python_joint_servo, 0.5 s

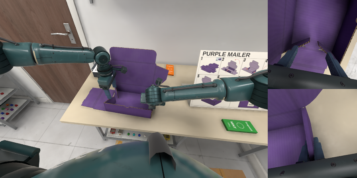R joints 85 15 -111 103 46 -75 100, 480 -18 31, 54 -3 -84, 0 -100 4, 9. L joints 96 46 -109 99 94 -71 -39, 472 206 81, 1 -6 -100, -100 1 -1, 74. Torso joints 374. Base. Head 11 46. Camera 107 14 503, 68 13 -72, 19 -98 0
right.servo_j([1.476, 0.260, -1.935, 1.793, 0.794, -1.315, 1.751])
right.gripper.move(0.009)
left.servo_j([1.677, 0.794, -1.910, 1.727, 1.643, -1.245, -0.676])
left.gripper.move(0.074)
torso.move(0.374)
base.move(0.000, 0.000, 0.000)
head.move(0.187, 0.803)

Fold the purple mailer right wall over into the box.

right.servo_j([1.472, 0.248, -1.948, 1.780, 0.777, -1.318, 1.771])
right.gripper.move(0.008)
left.servo_j([1.661, 0.791, -1.919, 1.724, 1.631, -1.227, -0.675])
base.move(0.000, 0.000, 0.001)
head.move(0.186, 0.800)
